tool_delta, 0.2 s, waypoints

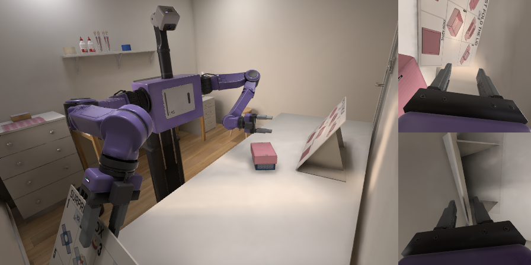R -217 303 277, -34 87 -36, 60 49 63, 40. L 319 364 930, 90 0 -44, 1 -100 1, 60. Camera 552, -3 37 93, 100 9 0

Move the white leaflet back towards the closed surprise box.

R500500500499500500486 L501500500500500500500
